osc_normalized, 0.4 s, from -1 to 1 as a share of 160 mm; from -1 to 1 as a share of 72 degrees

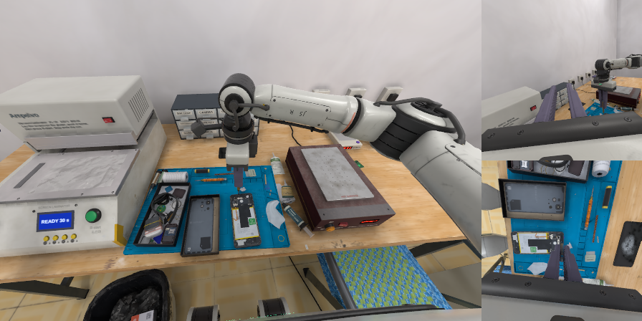R 442 -26 93, 0 0 -100, 99 -11 0, 9. L 377 345 354, 73 -68 1, -68 -73 0, 24. Base. Head -5 46. Camera 150 -7 480, 69 -6 -72, -9 -100 0

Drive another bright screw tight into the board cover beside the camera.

[0.004, -0.002, 0.000, -0.001, -0.002, 0.710, 1.00, 0.000, 0.000, 0.000, 0.000, 0.000, 0.000, 0.62, 0.000, 0.000, 0.000, 0.000, 0.000]
